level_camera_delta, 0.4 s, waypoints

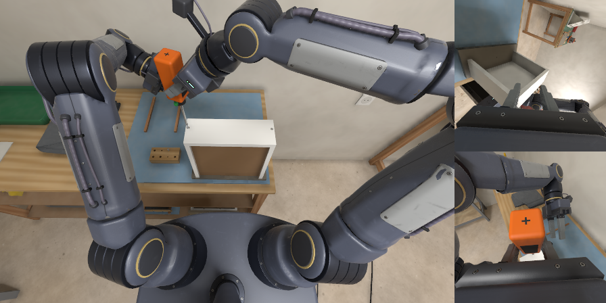R -113 302 348, -68 68 28, 39 0 92, 42. L -129 432 461, 82 47 -32, 54 -83 17, 40. Base. Head 0 60. Camera 746, 0 87 50, 100 0 0

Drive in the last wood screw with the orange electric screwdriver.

R502510500499500499490 L525515485502520475500 B500500500
